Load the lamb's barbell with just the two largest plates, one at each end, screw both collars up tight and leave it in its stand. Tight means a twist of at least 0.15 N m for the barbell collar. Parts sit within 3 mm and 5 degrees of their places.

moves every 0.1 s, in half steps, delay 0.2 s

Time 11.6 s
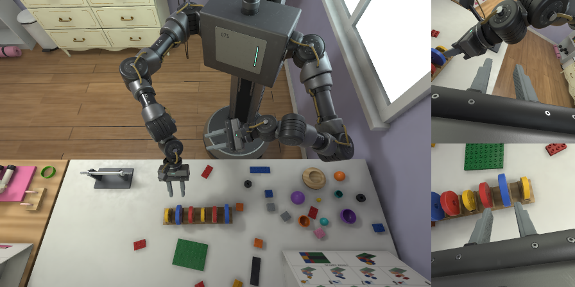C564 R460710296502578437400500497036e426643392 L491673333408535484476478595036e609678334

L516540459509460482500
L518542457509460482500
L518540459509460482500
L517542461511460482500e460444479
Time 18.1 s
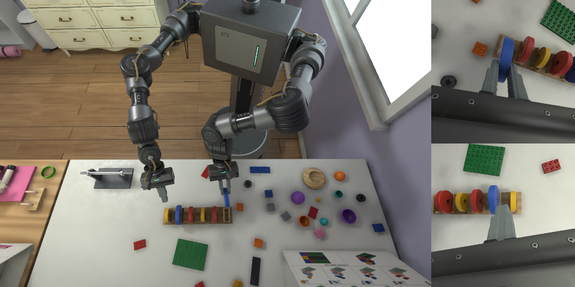C564 R450704290512581442402499479000e428639390 L508712299509580440401499484016e550622335

R503506503498502499536 L499498502
R512516501498506499500
R524532503496512499500
R531542502496518499500
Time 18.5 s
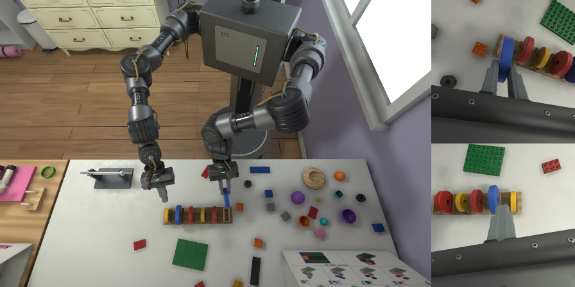C564 R451706290511580441402500481018e428640391 L508712299509580440401499484016e550622335

R535552501494520498500
R532556496494520498500
R524554488496516499500
R516548481498510499500
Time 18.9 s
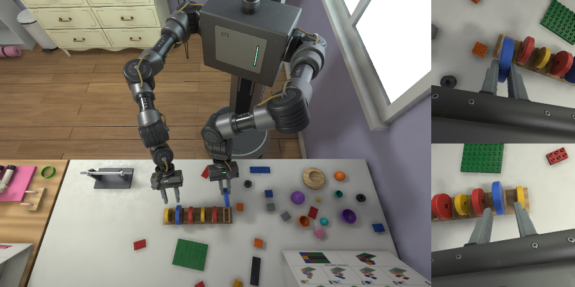C564 R456714290505578438400500492036e430646390 L508712299509580440401499484016e550622335

R506540477
R503534476
R502524480
R502516486
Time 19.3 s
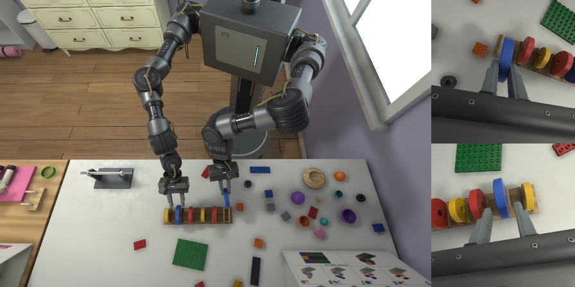C564 R458722286503578437400500496036e437652387 L508712299509580440401499484016e550622335

hold
hold
hold
R498500499500500500464
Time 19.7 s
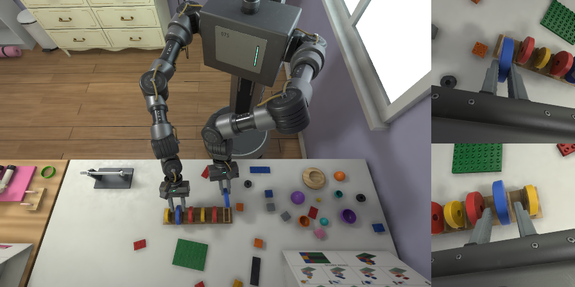C564 R459725285503578437400500496036e440654386 L508712299509580440401499484016e550622335

hold
R500500500
hold
hold
hold
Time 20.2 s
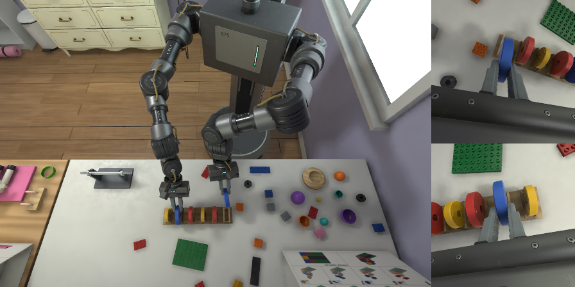C564 R459725284503578437400500496016e441654386 L508712299509580440401499484016e550622335

R500498500 L499498502
R500492500 L499498510500498500500
R499484502 L498498522502494501500e482488512
R499466502 L496498543502488501500e464474525
R497452503 L495496563504482501500e448462539
R488436507500494500500 L490498587506476502500e437464549
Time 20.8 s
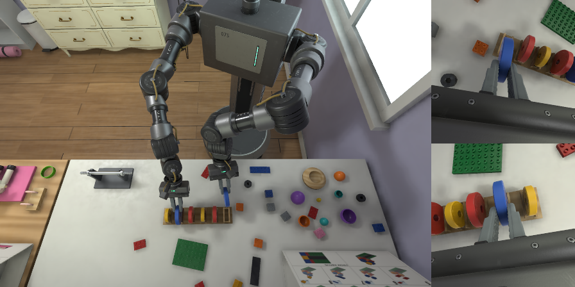C564 R459722285503578438400500496016e440652386 L508712303511580441402499481016e547620337

R477430514502486501500 L491496601508472500500e431468555
R462428525506478502500 L492498597506474500500e436468557
R454432533508472502500 L493498583506476500500e449474548
R444436538508466502500 L496498559504482499500
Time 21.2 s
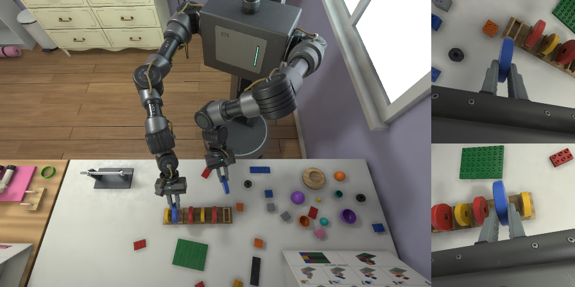C564 R456712286506578438400500491016e433644388 L506712317518582446406499467016e535613347

R439440541508464502500 L498498539504488501500
R442448538510466503500 L499500518
R452454532508470502500 L500500508
R466468524506480500500
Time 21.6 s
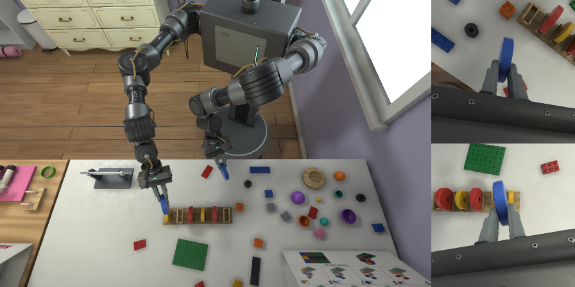C564 R445700293517582445405499470016e424635393 L505712328523584450409500458016e531612351

R479478517504488501500
R490490507502494501500
hold
hold
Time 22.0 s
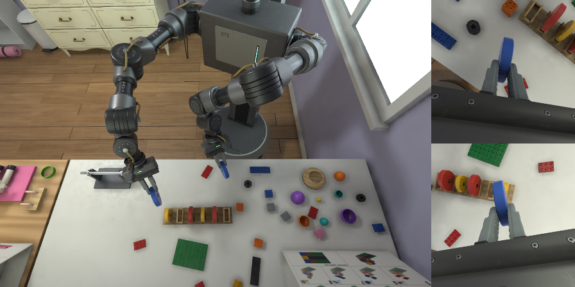C564 R439694297523584450409500458016e422630395 L505712328523584451410500457016e531612351

hold
hold
hold
hold
R502500501
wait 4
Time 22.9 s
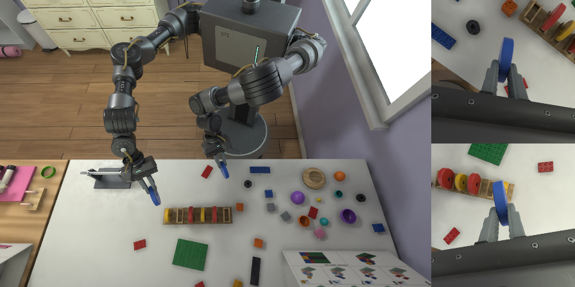C564 R439694297523584450409500458016e422631395 L505712328523584451410500457016e531612351

B500500493
B500500481
R497498503 B501500465
B501500452
R493498504 L495498503 B501500440
B501500433
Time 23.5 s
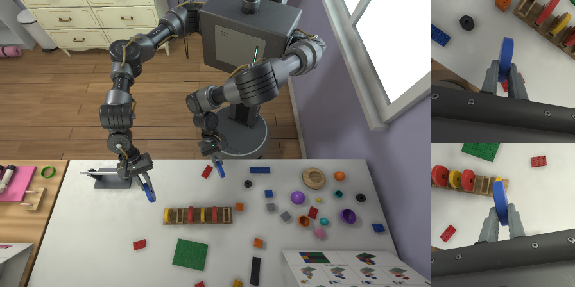C564 R425694306518584449406500466016e416631405 L493712331518584449406500466016e521612352

B502500427
R501498502 B502500423
L499500502 B502500422
B501500424
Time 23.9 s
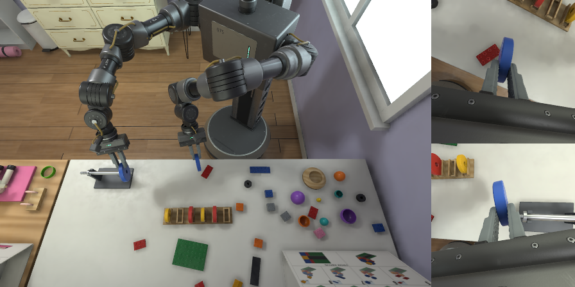C564 R394694332508584446401500485016e406631430 L467712342508584446401500485016e498612357

B501500429
B501500437
L502498499 B502500447
R501500496 B501500460
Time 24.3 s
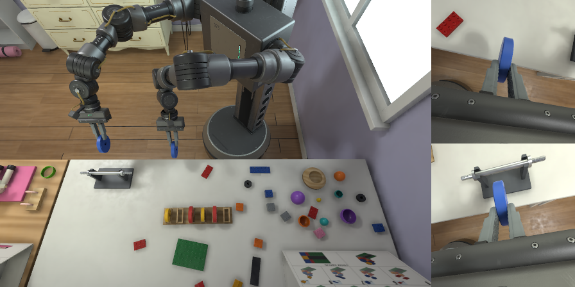C564 R370694364497584445400500506016e402631457 L443712359497584446400500506016e477612367

R501500496 B501500474
R503500497 L503500497 B501500488
R505498495 L505498495 B507500501
R504498495 B519500509
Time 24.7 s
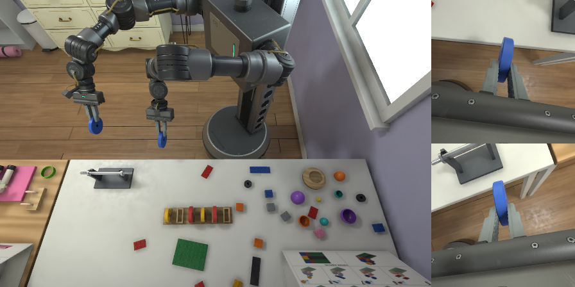C564 R362694378492584446401500514016e402631468 L434712367492584446401500514016e468612372

B535501516
B548501521
R493508494 B557501525
B561501526
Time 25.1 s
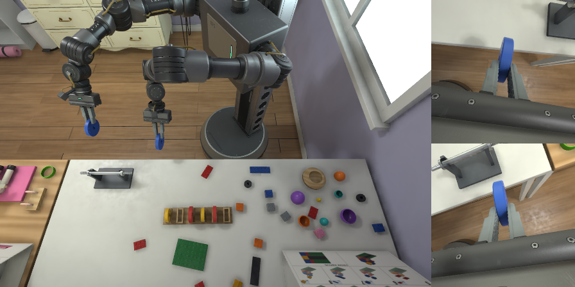C564 R356694364494584445401500510016e391631455 L428711356494584446401499510016e462612362

R502498499 B560502527
B554501525
B545501519
R501496504 L501498502498500499500 B532501513
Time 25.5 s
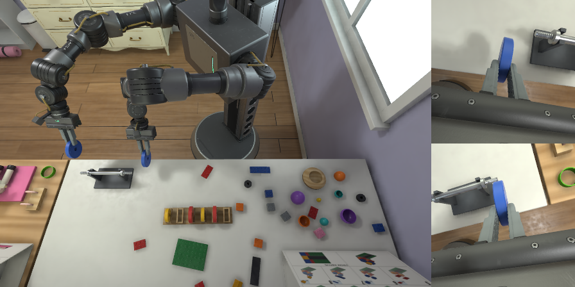C564 R343695336498584446400500503016e372631431 L416712335498584446400500503016e449612343

B515500507
hold
hold
hold
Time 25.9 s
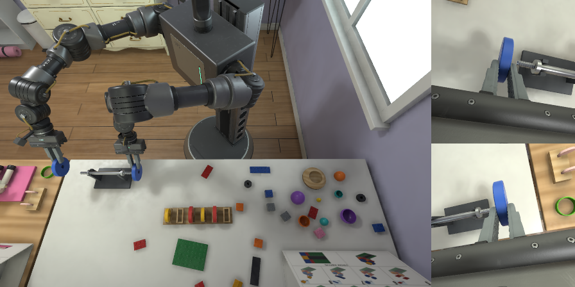C564 R338696327500584446400500501016e366631423 L411713327501584446400501500016e445612337

hold
hold
hold
hold
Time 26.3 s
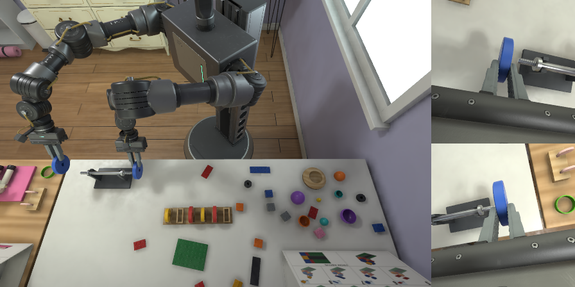C564 R339694328499584445400500501016e366631423 L412712328500584445400500500016e445612338

hold
hold
hold
hold
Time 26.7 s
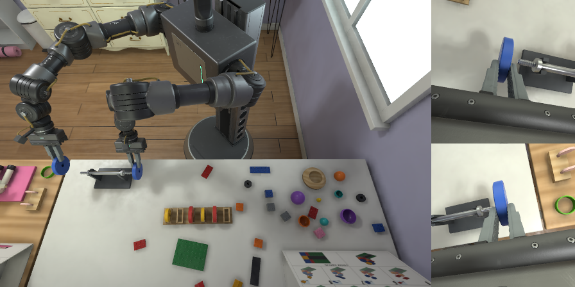C564 R340694328499584445400500501016e366631423 L412712328500584445400500500016e445612338

R502508501 L502502499
R502520499 L503504497
R501546496 L502510494
R500566494 L500512494
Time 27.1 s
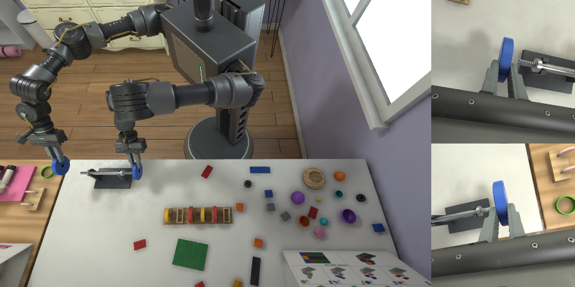C564 R340696328500584445400500501016e366632423 L412712328500584445400500500016e445612337

R502580494 L502512494
R501576496 L504510495
R501558496
R502538499
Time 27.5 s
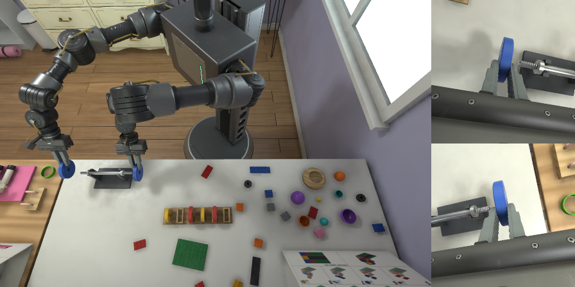C564 R339709327500584446400500501016e366640421 L412714326500584445400500500016e445614336

R501518498 L500498500
hold
hold
hold
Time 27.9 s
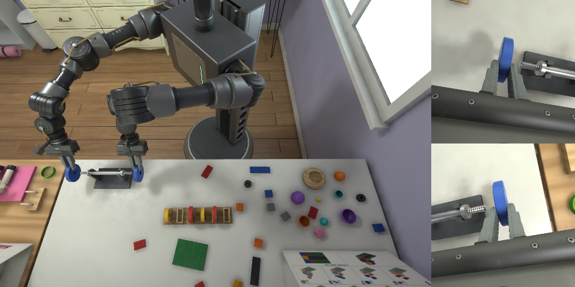C564 R340715327500584445400500501016e367644420 L413715326500584445400500500016e445614336

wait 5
R508496500 L494498500
R515496500 L487498501502500501500
R523498500 L479498500
R527498501 L475498501
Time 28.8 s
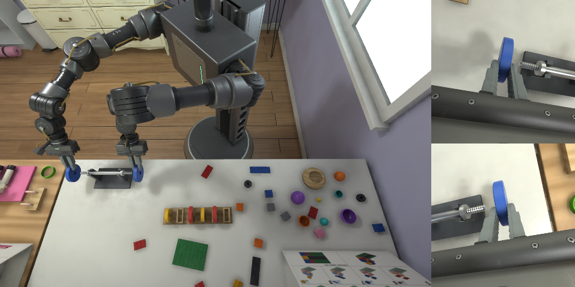C564 R340714326499584445400500501016e367643421 L412714326500584445400500500016e444614337

R529498500501498498500 L475498501
R529498500 L475498501
R529500500 L471500500
R533500501 L468500502
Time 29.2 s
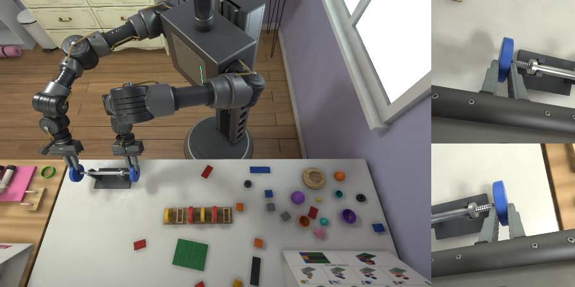C564 R346714326500584446400500500016e365643422 L407714326500584446400500500016e443615338

R535500499 L465500501
R535498499 L466498503
R531498500 L470498502
R523498500 L479498500
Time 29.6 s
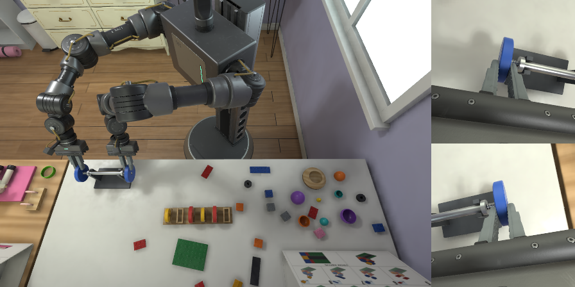C564 R351714327500584446400500500016e364643424 L401714326500584446400500500016e441618341

hold
R506498500
hold
hold
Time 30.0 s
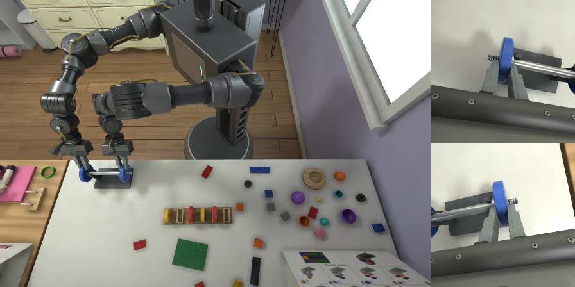C564 R355714327500584446400500500016e364643424 L398714326500584446400500500016e440619343

R500500500500500500534 L500500500500500500534
hold
hold
hold
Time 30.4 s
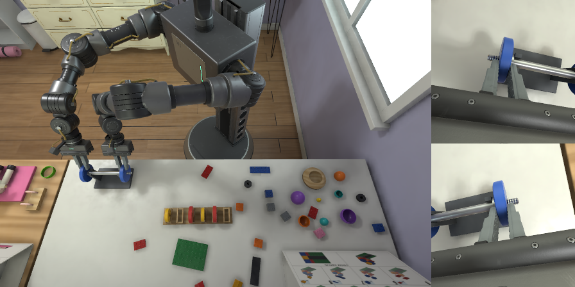C564 R355714326500584446400500500024e364643424 L398714326500584446400500500033e440619343

hold
hold
R502498501 L500498500
R501492502 L499490502
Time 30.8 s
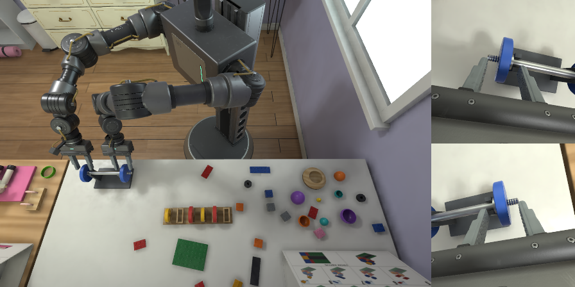C564 R355714327500584446400500500050e364643424 L398714326500584446400500500050e440619343

R501482502 L499480504
R504466507 L503464505500502500500
R509452511504500501500 L506450502501506498500
R520436518508498500500 L510434494503512497500
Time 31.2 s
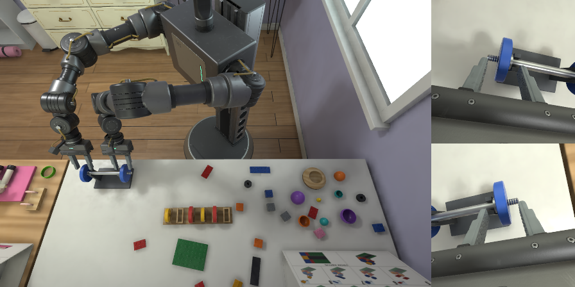C564 R355712327500584446400500500050e364641425 L398712327500584446400500500050e441616343

R536426520512496501500 L517428484504518495500e537430477
R551430527518496501500 L525434470507526491500
R562442530523496500500 L533450457507534490500
R572470532527496501500 L538472446510538488500
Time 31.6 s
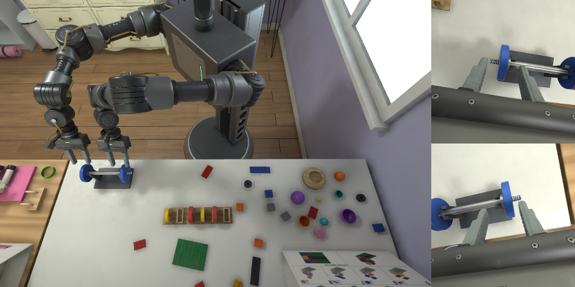C564 R359700330500587450400500499050e364631426 L400700325497585447400502509050e447605339

R576500532529494502500 L542492439510538488500
R578536532529494502500 L545508434510538488500
R576560534529494500500 L548520432510538488500
R578576534529494500500 L550526431510538488500e570518405
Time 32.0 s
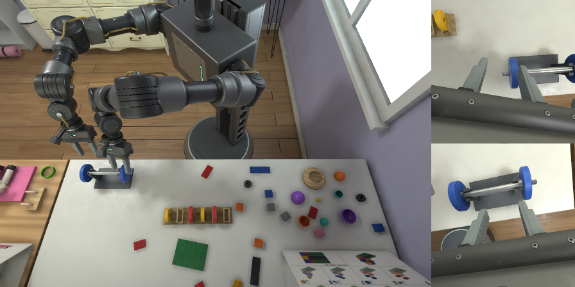C564 R372696336500594465400499496050e369624421 L407696315492588454406509533050e459599325

R578580534529494500500e537518450 L550528431510540488500e578534397
R580580535529494502500e541514449 L551528429510540488500e585548395
R578574534527494501500e543518450 L551526429510540488500e586552406
R570564532525494501500 L553526430510538488500e585544420
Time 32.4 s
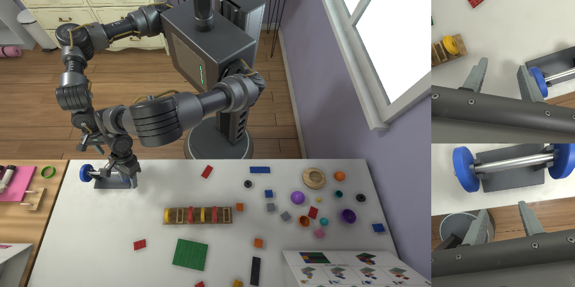C564 R387710343501598482400500492050e375628412 L416700302488592462418512556050e473604307

R557552526520496502500 L550524431509538490500e583540432
R541536518514496502500 L550526431509540490500e581540441
R528524512508498500500e519506483 L552526432510540488500e576536453
L553526430510540488500
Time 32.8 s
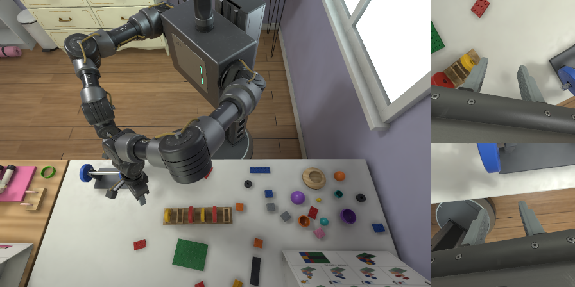C564 R400722349500600498401500488050e382632405 L427706288486595472439514578050e489612293

R503502503 L552526432508540488500e563532468
L552526432508540488500e558536470
L552526432510540488500e548534476
L553524430510538488500e541534480
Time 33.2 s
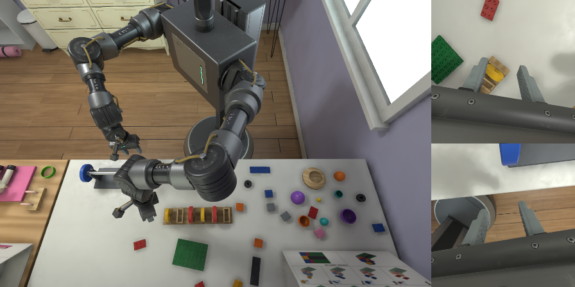C564 R401723350500600500401500488050e383632404 L436710276487597481459513590050e501618287

L553524430509538490500e533532484
L552524432507540490500e524530488
L553524430507540490500e513530491
L555524430508540488500e502528494
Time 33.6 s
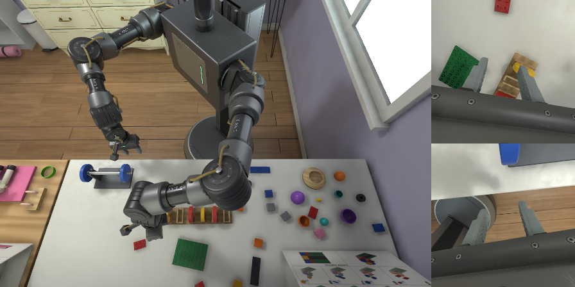C564 R401723349500600500401500488050e383632404 L446715263491599490484509598050e508624284

L552522432508538488500e490526497
L546518440507534490500e484524500
L539512451507528491500e481520501
L529508464504520493500
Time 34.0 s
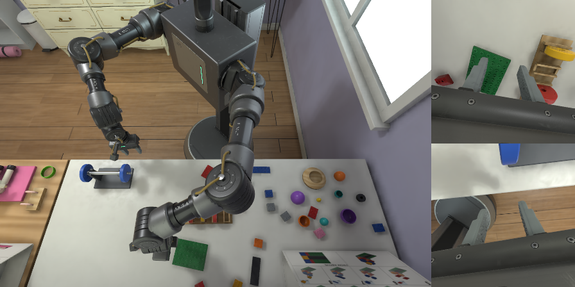C564 R401723349500600500401500488050e383632404 L456719250496600497509504599050e507629283

L517504476501514496500
L507502490
L503500497500502500500
hold
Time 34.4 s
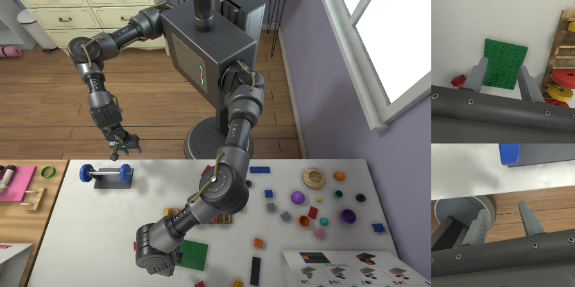C564 R401723349500600500401500488050e383632404 L461721244500600500522500597050e505631283

hold
hold
B497500504
B489500514
B477499529
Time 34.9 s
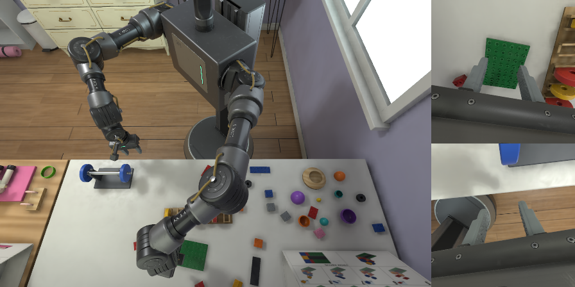C564 R402723349500600500401500488050e383632404 L462721244500600500522500598050e505631284

R508496502 L510496501 B465499545
R512494501 B455498557
B448497566
L503496503 B444496572
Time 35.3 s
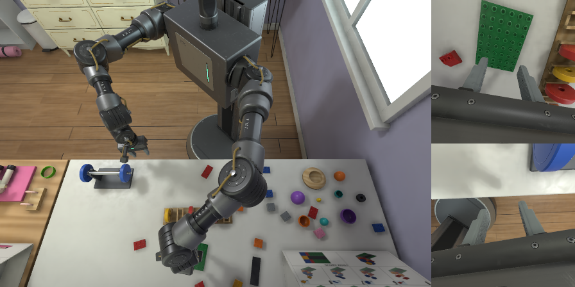C564 R422724347500600500403500476050e398632399 L495721249500600500510500599050e533631294

B442496573
B444496571
L499498502 B449497565
B455498557
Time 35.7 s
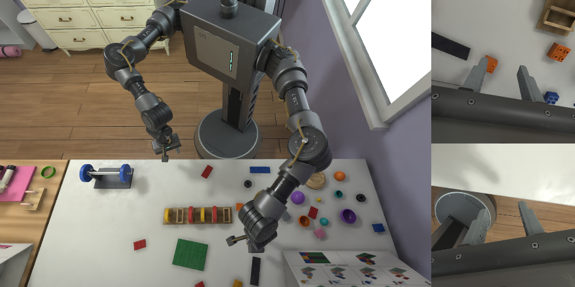C564 R455723349500600500409500458050e425632395 L545721266500600500492500600050e579631321

L494500498 B464498544
B477499530
R496502499 L495502496 B490500513
R490504497 L489504495 B502500510
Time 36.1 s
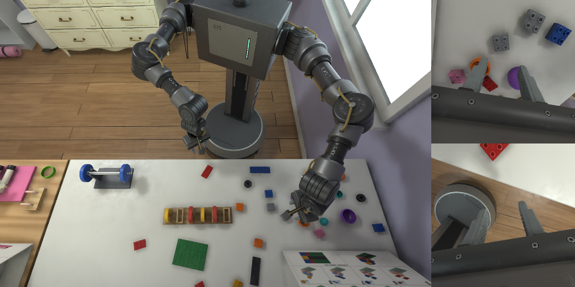C564 R482723356500600500417500445050e442632396 L583721288500600500476500597050e605631344

B511500522
R499502498 L501502498 B520500540
R509500498 B527501556
L510502501 B534502568
